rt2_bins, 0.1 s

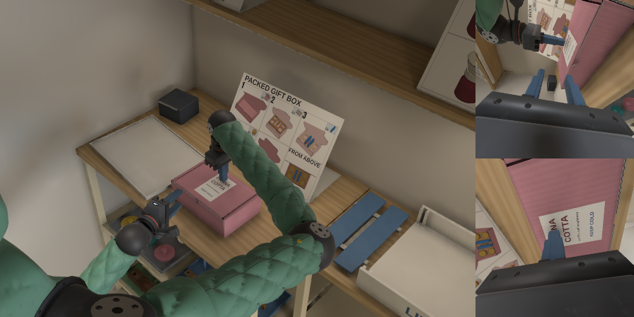R 895 -86 102, 0 0 -100, -91 41 0, 0. L 717 -13 139, 98 -15 -12, -11 6 -99, 41. Base. Camera -239 -563 1225, 71 27 -65, 36 -93 0

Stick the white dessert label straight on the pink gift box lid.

0 120 130 128 128 128 128 255 128 128 128 128 128 128 161 128 128 128
